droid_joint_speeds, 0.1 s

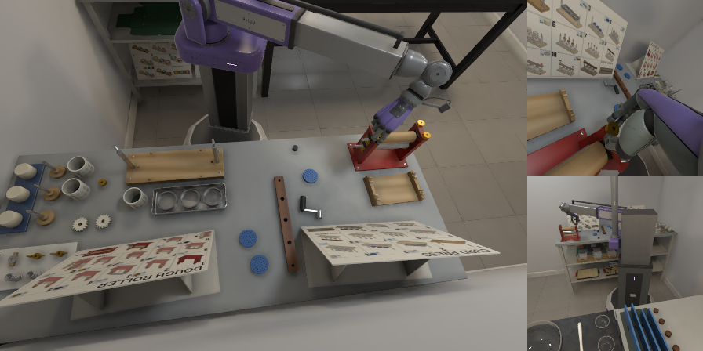R joints -71 93 295 -35 -105 107, 393 675 1037, 0 1 -100, 75 -66 -1, 18, tips 14 29 122, 24 61 123, 6 62 122, -8 28 64, -17 31 56. Torso joints 696. Base. Camera 933 317 1705, -44 -1 -90, -16 98 7

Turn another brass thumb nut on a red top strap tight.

[0.01, 0.00, 0.025, 0.03, -0.15, 0.24, 0.97, 0.000, 0.000, 0.000, 0.000, 0.000, 0.000, 0.000, 0.000, 0.000, 0.000, 0.000, 0.000, 0.000, 0.000, 0.000, 0.000, 0.000, 0.000, 0.00]
